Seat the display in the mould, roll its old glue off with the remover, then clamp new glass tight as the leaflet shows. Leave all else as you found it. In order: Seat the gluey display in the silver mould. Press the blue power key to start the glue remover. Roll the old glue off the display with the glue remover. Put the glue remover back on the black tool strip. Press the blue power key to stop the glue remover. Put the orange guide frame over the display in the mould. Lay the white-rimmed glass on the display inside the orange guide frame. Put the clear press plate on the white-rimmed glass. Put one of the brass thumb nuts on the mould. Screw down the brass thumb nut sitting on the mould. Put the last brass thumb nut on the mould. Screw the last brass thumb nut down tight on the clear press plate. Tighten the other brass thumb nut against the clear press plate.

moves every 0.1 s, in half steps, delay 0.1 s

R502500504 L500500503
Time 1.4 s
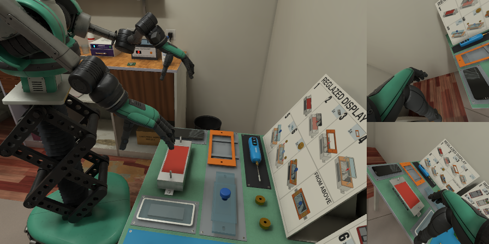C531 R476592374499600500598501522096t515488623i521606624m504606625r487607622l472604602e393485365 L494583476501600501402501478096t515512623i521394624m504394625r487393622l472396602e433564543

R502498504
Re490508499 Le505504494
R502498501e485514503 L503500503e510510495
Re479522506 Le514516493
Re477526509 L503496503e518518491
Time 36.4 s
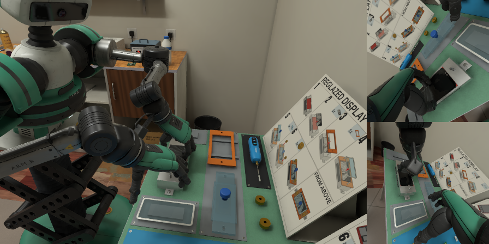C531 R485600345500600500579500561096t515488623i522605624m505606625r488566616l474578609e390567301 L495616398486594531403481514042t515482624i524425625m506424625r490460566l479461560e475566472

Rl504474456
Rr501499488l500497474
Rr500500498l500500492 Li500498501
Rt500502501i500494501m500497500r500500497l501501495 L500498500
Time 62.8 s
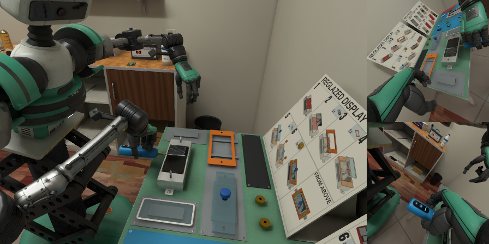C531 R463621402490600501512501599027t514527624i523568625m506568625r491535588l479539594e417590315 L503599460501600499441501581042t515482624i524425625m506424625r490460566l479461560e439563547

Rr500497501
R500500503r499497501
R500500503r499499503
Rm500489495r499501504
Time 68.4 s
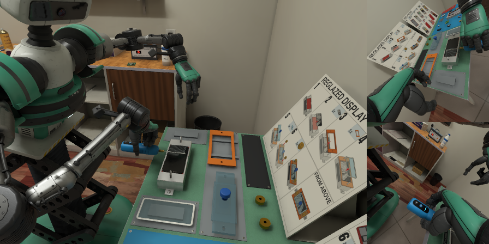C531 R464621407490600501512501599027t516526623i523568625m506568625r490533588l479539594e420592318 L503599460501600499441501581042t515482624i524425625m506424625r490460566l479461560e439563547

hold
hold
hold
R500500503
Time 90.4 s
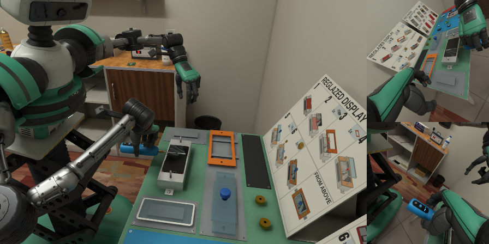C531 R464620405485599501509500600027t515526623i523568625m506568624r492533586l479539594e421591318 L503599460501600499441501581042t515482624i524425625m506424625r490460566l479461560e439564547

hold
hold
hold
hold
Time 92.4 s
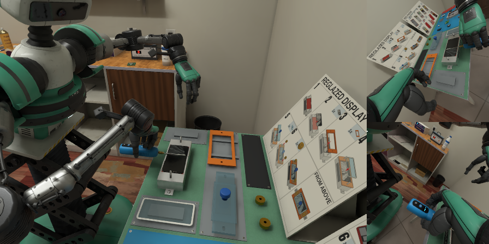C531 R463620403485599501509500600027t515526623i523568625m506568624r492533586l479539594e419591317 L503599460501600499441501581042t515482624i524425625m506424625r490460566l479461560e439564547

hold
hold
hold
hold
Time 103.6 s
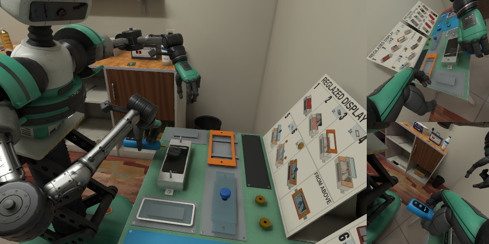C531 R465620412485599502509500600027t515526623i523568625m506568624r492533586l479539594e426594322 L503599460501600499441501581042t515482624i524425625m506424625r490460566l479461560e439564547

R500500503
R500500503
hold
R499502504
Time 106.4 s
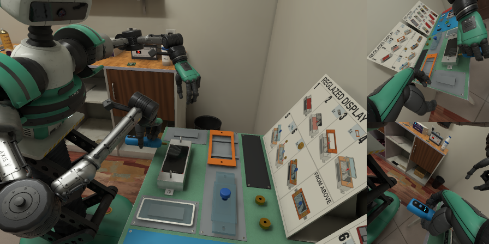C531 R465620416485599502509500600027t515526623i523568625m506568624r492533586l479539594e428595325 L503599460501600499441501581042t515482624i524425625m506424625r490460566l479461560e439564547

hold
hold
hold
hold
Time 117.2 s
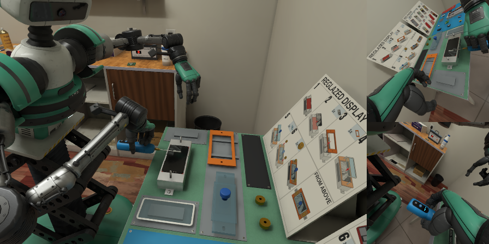C531 R460620409486599502513500599027t515527624i523568625m506568625r492534587l479539594e420593318 L503599460501600499441501581042t515482624i524425625m506424625r490460566l479461560e439564547

hold
hold
hold
hold
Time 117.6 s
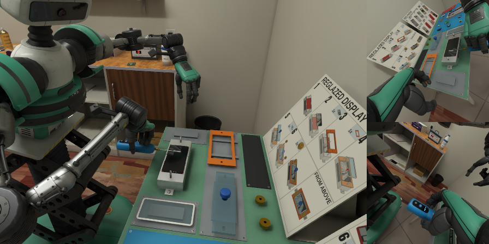C531 R460620409486599502513500599027t515527624i523568625m506568625r492534587l479539594e420593318 L503599460501600499441501581042t515482624i524425625m506424625r490460566l479461560e439564547

hold
hold
hold
hold
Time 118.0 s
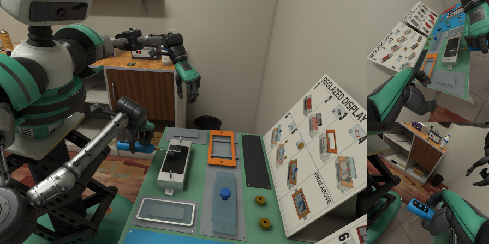C531 R460620409486599502513500599027t515527624i523568625m506568625r492534587l479539594e420593318 L503599460501600499441501581042t515482624i524425625m506424625r490460566l479461560e439564547

hold
hold
hold
hold
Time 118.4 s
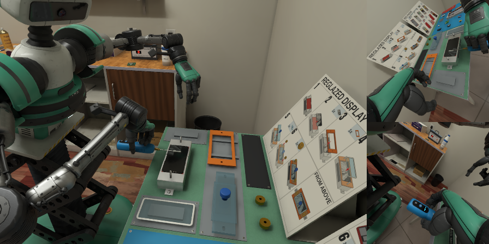C531 R460620409486599502513500599027t515527624i523568625m506568625r492534587l479539594e420593318 L503599460501600499441501581042t515482624i524425625m506424625r490460566l479461560e439564547

hold
hold
hold
hold
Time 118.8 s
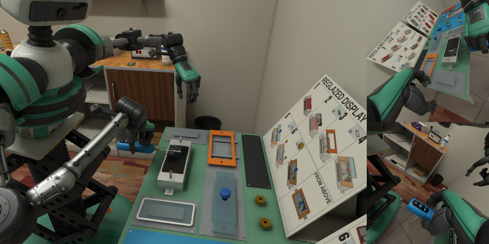C531 R460620409486599502513500599027t515527624i523568625m506568625r492534587l479539594e420593318 L503599460501600499441501581042t515482624i524425625m506424625r490460566l479461560e439564547

hold
hold
hold
R500500503
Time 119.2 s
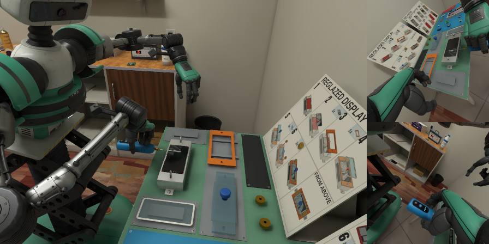C531 R460620409486599502513500599027t515527624i523568625m506568625r492534587l479539594e420593318 L503599460501600499441501581042t515482624i524425625m506424625r490460566l479461560e439564547

R502500504
hold
R502502501500498506500
R502502501
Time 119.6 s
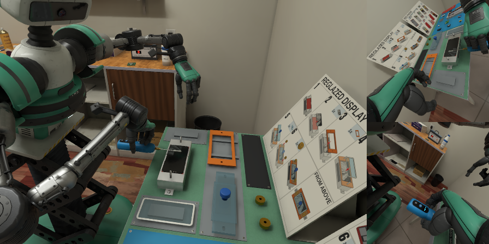C531 R460620409486599502513500599027t515527624i523568625m506568625r492534587l479539594e420593319 L503599460501600499441501581042t515482624i524425625m506424625r490460566l479461560e439564547

R500502503
hold
R499502504
hold
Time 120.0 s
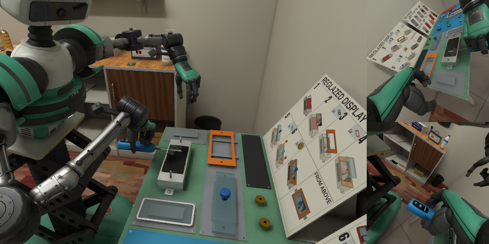C531 R460620410485599501512500599027t515527624i523568625m506568625r492534587l479539594e421594319 L503599460501600499441501581042t515482624i524425625m506424625r490460566l479461560e439564547

hold
R500502503
hold
R500502503
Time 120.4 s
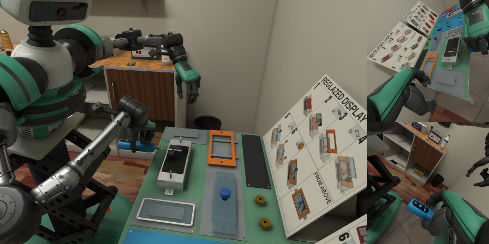C531 R460620410485599501512500599027t515527624i523568625m506568625r492534587l479539594e421594319 L503599460501600499441501581042t515482624i524425625m506424625r490460566l479461560e439564547

hold
R500502503
R499502504
hold
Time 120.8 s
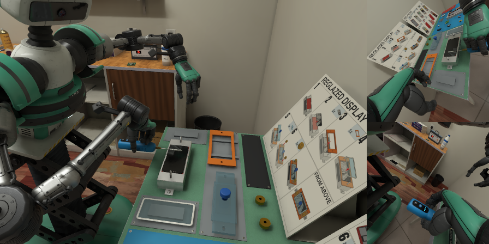C531 R461620411485599501512500599027t515527624i523568625m506568625r492534587l479539594e422594320 L503599460501600499441501581042t515482624i524425625m506424625r490460566l479461560e439564547

hold
R500500503
hold
R499502504
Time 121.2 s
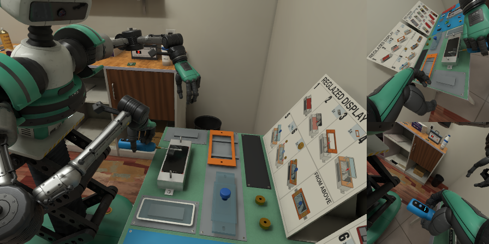C531 R461620411485599502512500599027t515527624i523568625m506568625r492534587l479539594e422594320 L503599460501600499441501581042t515482624i524425625m506424625r490460566l479461560e439564547

hold
R499502504
hold
R500502503
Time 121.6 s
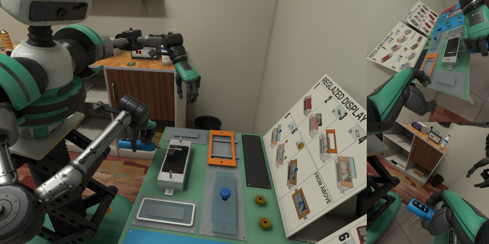C531 R461620412485599502512500599027t515527624i523568625m506568625r492534587l479539594e422594320 L503599460501600499441501581042t515482624i524425625m506424625r490460566l479461560e439564547

R500502503
hold
hold
R500502503
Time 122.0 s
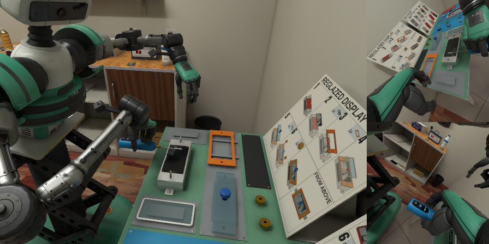C531 R461620412485599501512500599027t515527624i523568625m506568625r492534587l479539594e423594321 L503599460501600499441501581042t515482624i524425625m506424625r490460566l479461560e439564547

Re503496500
R499500504
hold
hold
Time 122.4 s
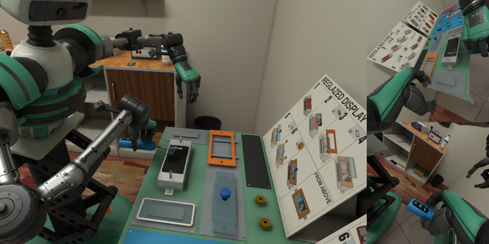C531 R461620413485599502512500599027t515527624i523568625m506568625r492534587l479539594e423594321 L503599460501600499441501581042t515482624i524425625m506424625r490460566l479461560e439563547

R500502503
hold
R500502503
R500502503
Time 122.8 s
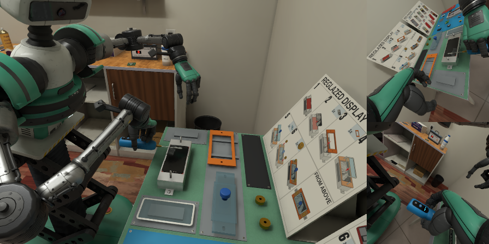C531 R461620413485599502512500599027t515527624i523568625m506568625r492534587l479539594e423594321 L503599460501600499441501581042t515482624i524425625m506424625r490460566l479461560e439563547

hold
R499502504
hold
hold
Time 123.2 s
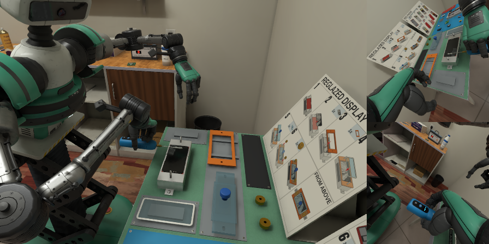C531 R461620414485599502512500599027t515527624i523568625m506568625r492534587l479539594e424594321 L503599460501600499441501581042t515482624i524425625m506424625r490460566l479461560e439563547

R499502502
R500502503
R499502504
hold
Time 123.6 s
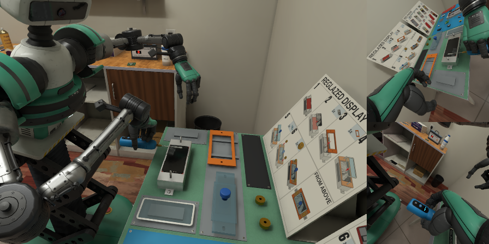C531 R461620414485599502512500599027t515527624i523568625m506568625r492534587l479539594e424594322 L503599460501600499441501581042t515482624i524425625m506424625r490460566l479461560e439563547

hold
R500502503
hold
R500502503
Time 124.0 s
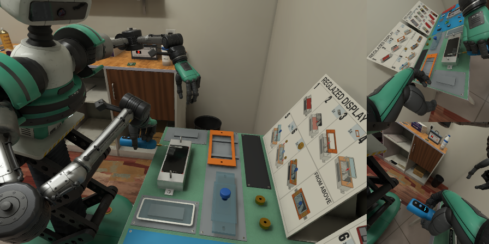C531 R461620415485599502512500599027t515527624i523568625m506568625r492534587l479539594e425594322 L503599460501600499441501581042t515482624i524425625m506424625r490460566l479461560e439563547

R500502503
hold
R500502503
hold
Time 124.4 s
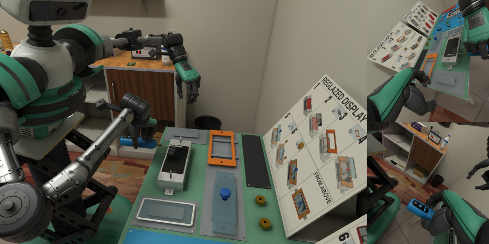C531 R461620415485599502512500599027t515527624i523568625m506568625r492534587l479539594e425594322 L503599460501600499441501581042t515482624i524425625m506424625r490460566l479461560e439563547

R500502503
hold
R500502503
hold
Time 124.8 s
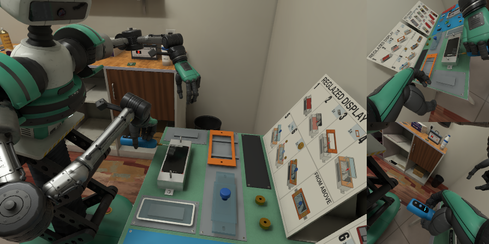C531 R461620415485599501512500599027t515527624i523568625m506568625r492534587l479539594e425595323 L503599460501600499441501581042t515482624i524425625m506424625r490460566l479461560e439563547

R499500504
hold
R499502502
hold
